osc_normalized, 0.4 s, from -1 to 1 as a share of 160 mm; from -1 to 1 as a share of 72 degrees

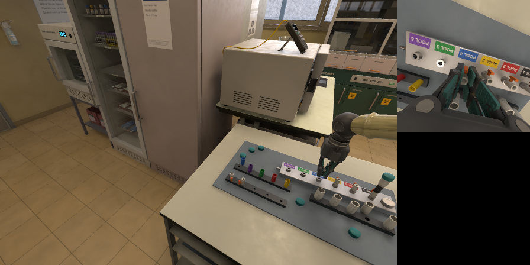R 763 -441 95, 0 -1 -100, -38 -93 1, 10. Base. Camera 138 10 672, 82 11 -56, 13 -99 0

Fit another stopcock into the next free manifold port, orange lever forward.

[0.002, 0.000, -0.055, 0.007, 0.008, -0.009, 1.00, 0.000, 0.000, 0.000]
